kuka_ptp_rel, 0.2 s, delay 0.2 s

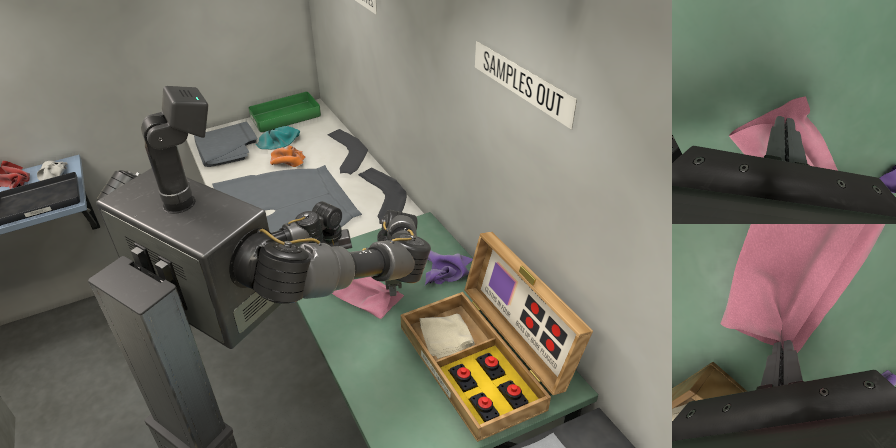R joints 62 16 -85 60 -67 -22 -3, 580 -161 43, 8 5 -100, 76 64 10, 2. L joints 31 -13 -17 59 16 -87 50, 593 60 42, 8 -5 -100, 70 -71 9, 2. Torso joints 924. Base. Camera -523 -954 1376, 59 53 -61, 61 -79 -9

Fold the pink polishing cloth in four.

R: PTP_REL {A1 0.14, A2 -0.59, A3 -0.24, A4 -1.08, A5 -0.21, A6 0.38, A7 -0.49}
R: GRIP(0.7)
L: PTP_REL {A1 0.05, A2 -0.01, A3 0.09, A4 -0.13, A5 -0.05, A6 0.06, A7 -0.01}
L: GRIP(0.0)
